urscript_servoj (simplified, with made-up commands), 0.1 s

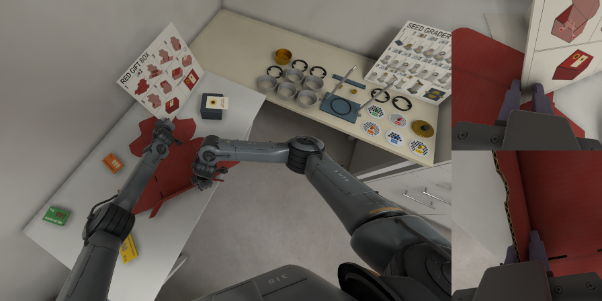R joints 52 12 -82 84 -70 -28 50, 384 55 30, -4 25 -97, 99 16 0, 12. L joints 44 11 -62 45 4 -34 82, 750 153 37, 79 5 -62, 26 -93 26, 21. Torso joints 481. Base. Camera 215 -16 809, 35 -11 -93, -30 -95 0
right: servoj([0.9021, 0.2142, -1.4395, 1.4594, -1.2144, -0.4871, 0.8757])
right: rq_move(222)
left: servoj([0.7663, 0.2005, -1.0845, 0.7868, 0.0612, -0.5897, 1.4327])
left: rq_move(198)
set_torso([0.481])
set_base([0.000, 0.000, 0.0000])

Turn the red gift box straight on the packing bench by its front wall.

right: servoj([0.8820, 0.2042, -1.4417, 1.4506, -1.2810, -0.4297, 0.9142])
right: rq_move(255)
left: servoj([0.7952, 0.1562, -1.0773, 0.6738, 0.0604, -0.5608, 1.4376])
left: rq_move(203)
